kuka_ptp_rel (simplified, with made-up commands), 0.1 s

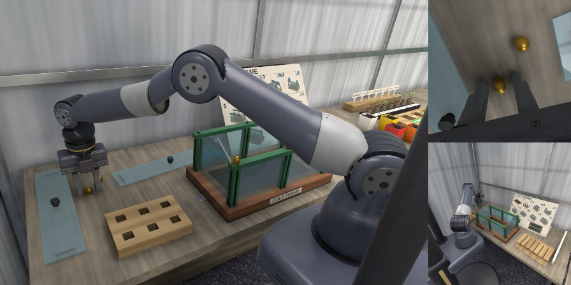R joints -42 74 34 0 72 42, 547 437 15, 0 0 -100, 0 -100 0, 34. Torso joints 535. Base. Camera -158 504 504, 74 -49 -46, -52 -85 6

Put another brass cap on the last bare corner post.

PTP_REL {A1 -0.01, A2 0.03, A3 -0.12, A4 -0.01, A5 0.22, A6 0.01}
GRIP(0.0)
